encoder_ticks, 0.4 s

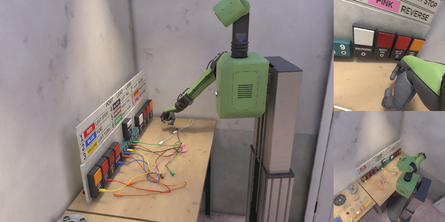R joints -45 75 85 -11 118, 344 -579 61, 24 19 -95, 71 -70 4, 13, tips 17 27 106, 17 67 108, 6 44 74, -10 40 66. Torso joints 809. Base. Camera 346 1152 877, 0 -92 -39, -100 2 -4
1532,2897,3010,1922,3394,13,17,27,106,17,67,108,6,44,74,-10,40,66,809,0,0,2048

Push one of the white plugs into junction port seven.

1474,2871,2943,2028,3379,13,17,27,107,17,67,108,6,43,74,-10,40,65,808,0,0,2048
